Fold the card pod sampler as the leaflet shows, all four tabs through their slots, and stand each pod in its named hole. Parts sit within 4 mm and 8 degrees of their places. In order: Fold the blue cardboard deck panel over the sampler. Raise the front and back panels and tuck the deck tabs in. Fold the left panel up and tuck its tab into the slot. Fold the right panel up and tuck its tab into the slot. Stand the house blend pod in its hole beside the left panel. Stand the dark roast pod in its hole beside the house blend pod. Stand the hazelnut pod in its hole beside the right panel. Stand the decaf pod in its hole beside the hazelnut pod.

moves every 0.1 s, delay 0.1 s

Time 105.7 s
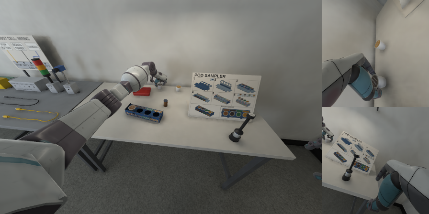C541 R633596289502592538528463588048t522511653i522605655m509554593e645539132 L499624479487590542406503467026t522475654i522411655m509446589e433582350 E530540

L495452486e476487501
L489462472
L483479460
L479494453
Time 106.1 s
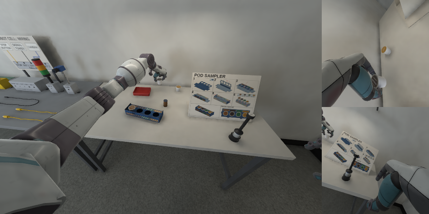C541 R633596289501592539528463588048t522511653i522605655m509554593e645539132 L496606472487589543406503466026t522475654i522411655m509446589e418580348 E530540

L478501450
L479501449
L480501448
L480501448e449495476
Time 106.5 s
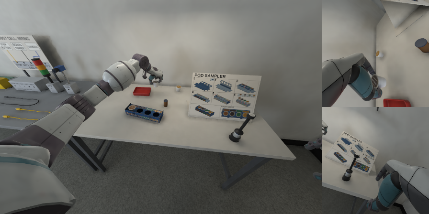C541 R633596289501592539528463588048t522511653i522605655m509554593e645539132 L488606450487589543406503466026t522475654i522411655m509446589e395584337 E530540

L479501449
L479500449
L479501448
L479501448
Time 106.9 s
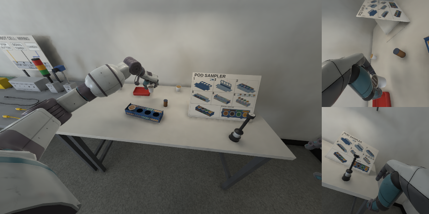C541 R633596289501592539528463588048t522511653i522605655m509554593e645539132 L480606431487589543406503466026t522475654i522411655m509446589e379581329 E530540

L479500449
L479500449
L479500448
L480503450
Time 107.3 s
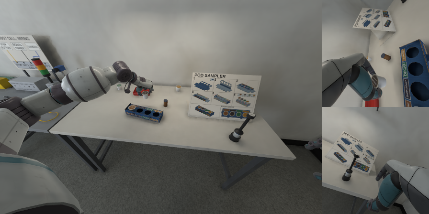C541 R633596289501592539528463588048t522511653i522605655m509554593e645539132 L470606407487589543406503467026t522475654i522411655m509446589e356563314 E530540

L483513457
L487523466
L492519481
hold
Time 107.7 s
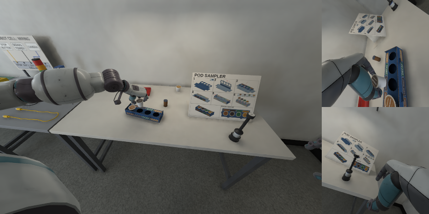C541 R633596289501592539528463588048t522511653i522605655m509554593e645539132 L464612390487589543406502466026t522475654i522411655m509446589e347545306 E530540

hold
hold
hold
hold
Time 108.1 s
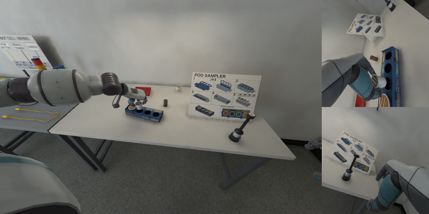C541 R633596289502592538528463588048t522511653i522605655m509554593e645539132 L464613390487590542406502467026t522475654i522411655m509446589e347545306 E530540

L500505497498500503500t499498499
L500509495497500506500
L501513496498500505500
L500513499
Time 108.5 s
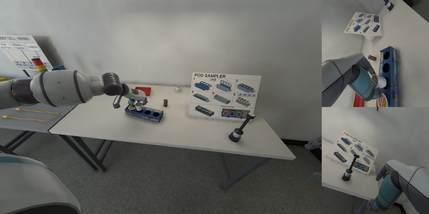C541 R633596289502592538528463588048t522511653i522605655m509554593e645539132 L463615388483590540406497467026t521475653i522411655m509446589e348550307 E530540

L500516499
L500516499
L500514500
L500510500
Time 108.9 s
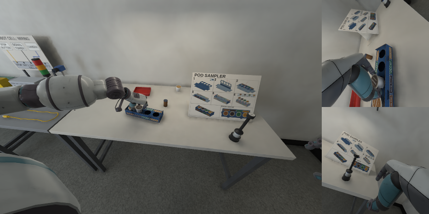C541 R633596289502592538528463588048t522511653i522605655m509554593e645539132 L464621388482590540406496466025t521474653i522411655m509446589e349553307 E530540

L500506500i500502500
Li500501500
L501502500t500499500
L502502501t500501500i500499500
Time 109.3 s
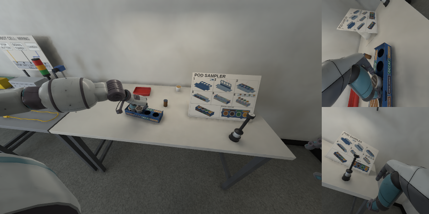C541 R633596289502592538528463588048t522511653i522605655m509554593e645539132 L464623388482590540406496467025t521474653i522411655m509446589e349554308 E530540

L503502501
L503501501t500501500i500497500
L502496501t500501500
L501488501
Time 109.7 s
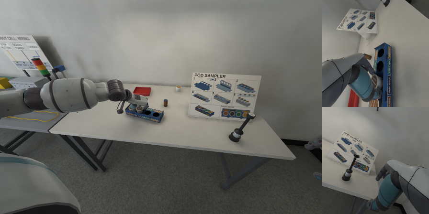C541 R633596289502592538528463588048t522511653i522605655m509554593e645539132 L465623388482590540406496467027t521475653i522411654m509446589e350556308 E530540

L502470502501499500500t500504500i499495500
L505457505501498500500t500508500i499492500m500500502
L516461516500497500500t500511500i499489500e515523515
L527476528500497499500t501511500i500489500m500500503
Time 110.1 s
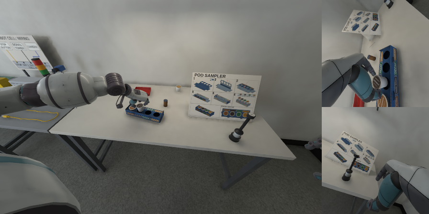C541 R633596289502592539528463588048t522511653i522605655m509554593e645539132 L466610390482590540406497465035t521481653i521404655m509446590e352558311 E530540

L535490537500497499500t501507500
L537497540501497500500
L538499539501497500500
L538499538501497500500
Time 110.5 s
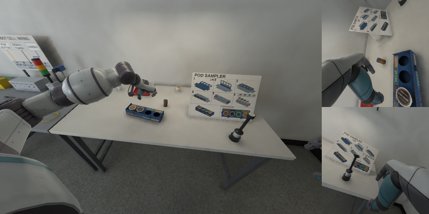C541 R633596289502592538528463589048t522511653i522605655m509554593e645539132 L480605405481590539408498461049t522489653i521395655m509446592e372579324 E530540

L538499538502497500500
L538500539502497500500
L538501539502497500500
L538501539502497499500
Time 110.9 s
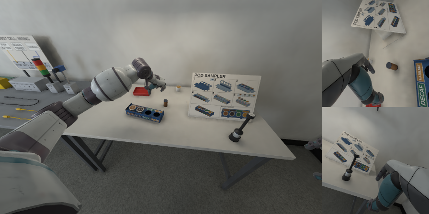C541 R633596289502592538528463588048t522511653i522605655m509554593e645539132 L496605421480590539410498457049t522490653i522395655m509446592e394588335 E530540

L537500539502497499500
L537500539502497499500
L537500539502497500500e549497518
L537502539502497500500e549494516
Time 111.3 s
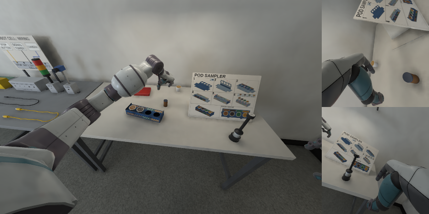C541 R633596289502592538528463588048t522511653i522605655m509554593e645539132 L512605438479590538412500453049t522490653i522395655m509446592e416589344 E530540

L537503539502497499500e550493514
L537506539503497499500
L536509538503497499500
L536511538502497499500
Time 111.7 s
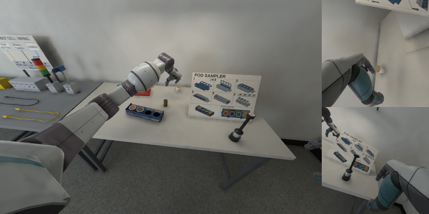C541 R633596289502592538528463588048t522511653i522605655m509554593e645539132 L527606454478590538414501449049t522490653i522395655m509446592e438585349 E530540

L536512538502497500500
L534511536503498500500
L522507522
L507503508
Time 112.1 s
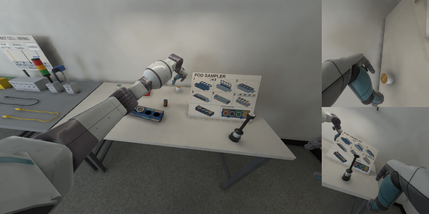C541 R633596289502592538528463589048t522511653i522605655m509554593e645539132 L542610469477590538416501446049t522490653i522395655m509446592e460578351 E530540

hold
hold
hold
hold
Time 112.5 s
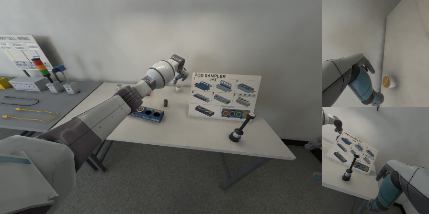C541 R633596289502592538528463588048t522511653i522605655m509554593e646539132 L542611470477589539416502446049t522490653i522395655m509446592e460578351 E530540

L502502501
hold
L500501501
hold
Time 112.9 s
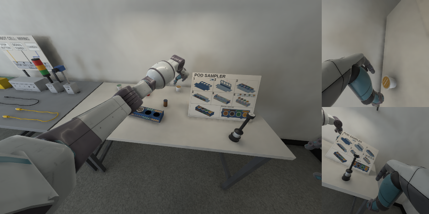C541 R633596289502592538528463588048t522511653i522605655m509554593e645539132 L543611470477589540416502446049t522490653i522395655m509446592e460578351 E530540

hold
hold
L503511500t500497500i500501500
L506523500t500496500i500502500m500500499
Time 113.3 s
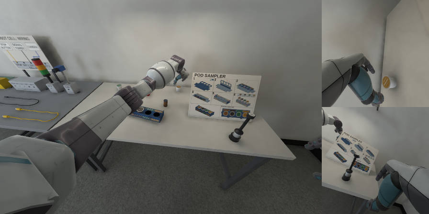C541 R633596289502592538528463588048t522511653i522605655m509554593e645539132 L543613470477589540416502446048t522489653i522395655m509446592e461579351 E530540

L505530500t500498500m500500501
L503527501i500502500
L500520501m500500501
L500512500
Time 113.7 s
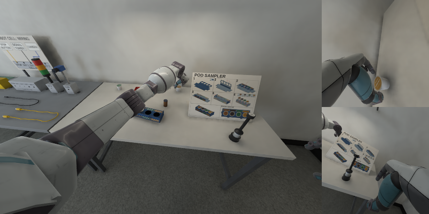C541 R633596289502592538528463588048t522511653i522605655m509554593e645539132 L544624471477589539416502446045t522487653i522397655m509446593e463582349 E530540

L499505499
L500502499
hold
hold
hold
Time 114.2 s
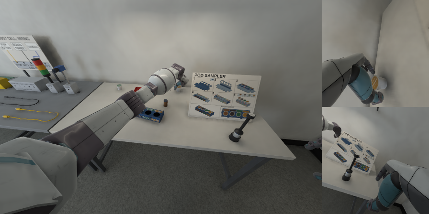C541 R633596289502592538528463588048t522511653i522605655m509554593e645539132 L544625470477589540416502446045t522487653i522397655m509446593e463583349 E530540

hold
L499499500
L499498500
hold
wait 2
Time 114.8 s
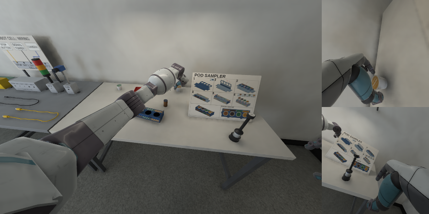C541 R633596289502592538528463588048t522511653i522605655m509554593e645539132 L544625470477589540416502446045t522487653i522397655m509446593e463583349 E530540

Lt500496500i500504500
Lt500495500i500505500
Lt500495500i500505500
Lt500496500i500505500
Lt500496500i500505500
Lt500496500i500505500
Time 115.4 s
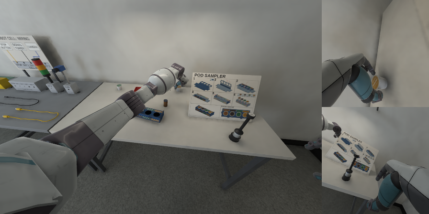C541 R633596289502592538528463588048t522511653i522605655m509554593e645539132 L544625470477589540416502446036t522481653i522404655m509446593e463583349 E530540

Li500505500
Lt500497500i501505500
Lt500497500i501505500
Lt500496500i501505500
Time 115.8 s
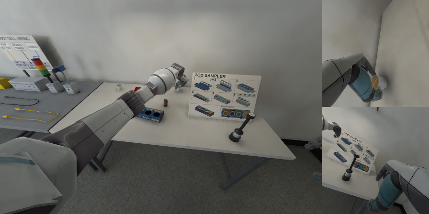C541 R633596289502592538528463588048t522511653i522605655m509554593e645539132 L544625470477589540416502446030t522478653i522409655m509446593e463583349 E530540

Lt500499500i500501500m500500499
Lm500500498
Lt500498500i500502500m500500497
hold
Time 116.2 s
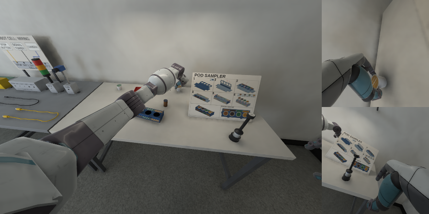C541 R633596289502592538528463588048t522511653i522605655m509554593e645539132 L544625470477589540416502446028t521477653i523411655m509446592e463583349 E530540

Lm500500498
hold
Lt500498500
L500501500
hold
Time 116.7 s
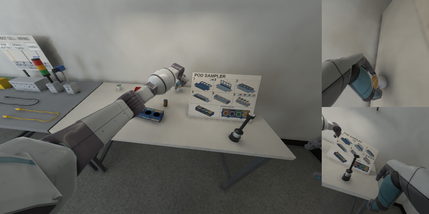C541 R633596289502592538528463588048t522511653i522605655m509554593e645539132 L544625470477589540416502446027t521476653i523412655m509446589e463583349 E530540

hold
L500488500
L500468499
L492455497e485485507
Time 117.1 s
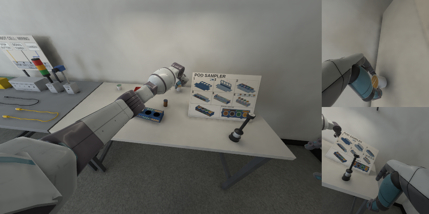C541 R633596289502592538528463588048t522511653i522605655m509554593e645539132 L544619470477589540416502446027t522476653i523412655m509446589e462581349 E530540

L479458492
L465470488
L456484484
L452494481
